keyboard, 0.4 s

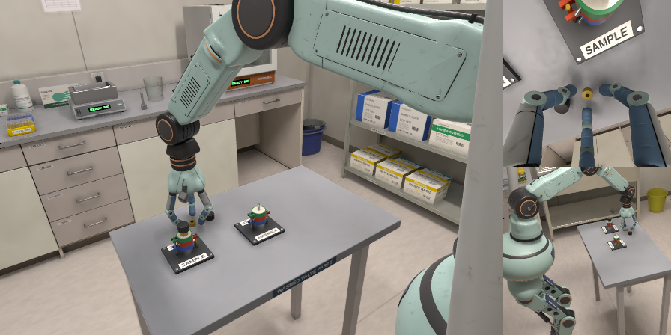R -172 500 710, 1 100 0, -92 1 39, 40, tips 0 -27 146, 25 15 147, -24 14 146. Base. Camera 524, -2 45 89, 100 3 0

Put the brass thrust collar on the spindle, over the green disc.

> f7 x11 thumb 0 4 -1 index -5 -3 -2 middle 4 -2 -2
